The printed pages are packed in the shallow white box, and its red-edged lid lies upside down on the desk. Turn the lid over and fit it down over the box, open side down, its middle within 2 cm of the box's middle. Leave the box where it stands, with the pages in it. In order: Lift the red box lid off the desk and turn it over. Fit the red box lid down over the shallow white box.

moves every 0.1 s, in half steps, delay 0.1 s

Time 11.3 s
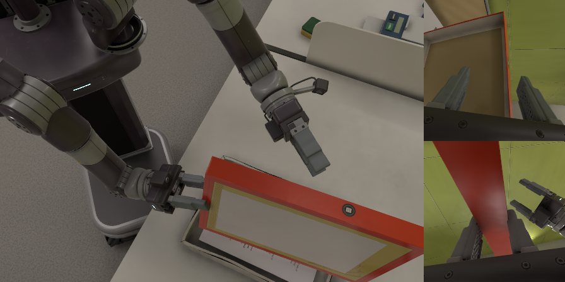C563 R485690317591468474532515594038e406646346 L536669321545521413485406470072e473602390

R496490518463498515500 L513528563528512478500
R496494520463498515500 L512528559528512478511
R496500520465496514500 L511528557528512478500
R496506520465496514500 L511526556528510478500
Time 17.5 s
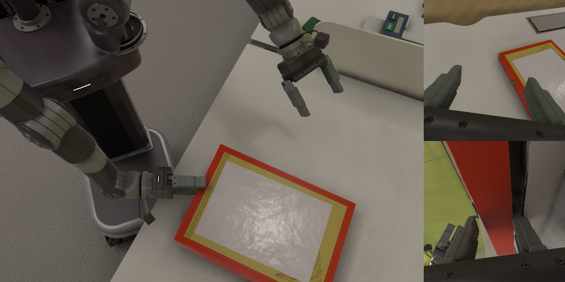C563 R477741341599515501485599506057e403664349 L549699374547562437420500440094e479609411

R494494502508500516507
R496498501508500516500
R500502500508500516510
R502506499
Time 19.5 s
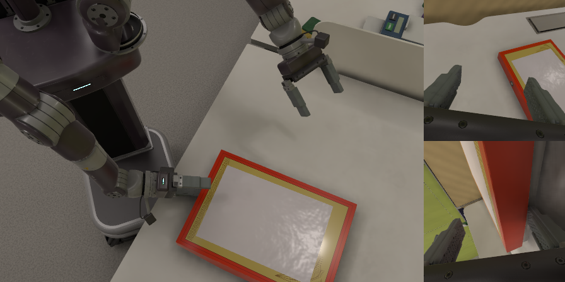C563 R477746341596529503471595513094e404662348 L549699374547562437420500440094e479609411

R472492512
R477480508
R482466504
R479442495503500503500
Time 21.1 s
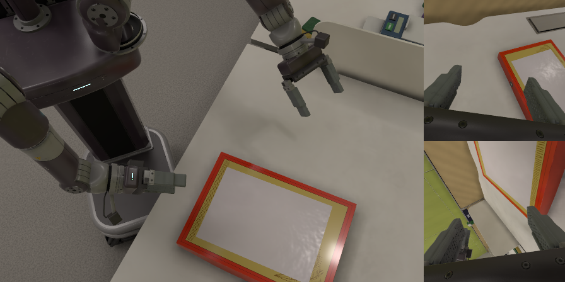C563 R464719334592539504461590517094e397629340 L549699374547562437420500440094e479609411

hold
hold
hold
hold
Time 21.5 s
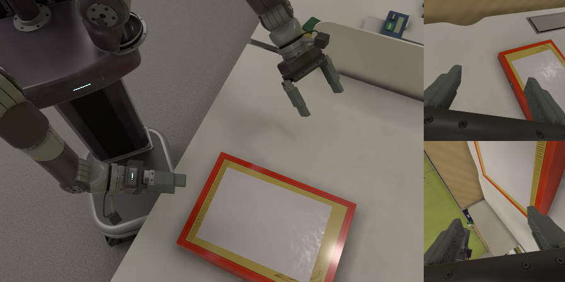C563 R464719334592539504461590517094e397629340 L549699374547562437420500440094e479609411

done
